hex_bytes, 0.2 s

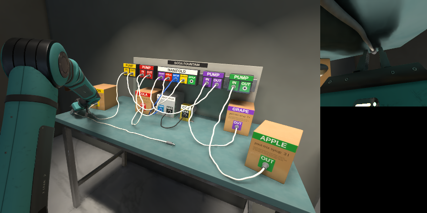R -551 402 1004, -70 63 34, -44 0 -90, 26. Base. Camera 1198, 2 31 95, 100 -6 0

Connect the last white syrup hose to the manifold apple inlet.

8037FC7FB800800800FF3800800800
